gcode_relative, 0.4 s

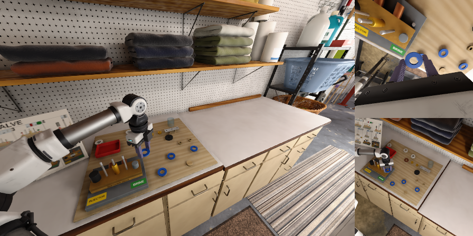R 657 -46 164, 0 0 -100, 71 -70 0, 45. Base. Camera 253 -35 556, 79 -33 -51, -39 -92 0

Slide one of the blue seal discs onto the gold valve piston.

G91 G1 X14.1 Y99.2 Z20.4 A0.0 B0.0 C0.0 S30.6
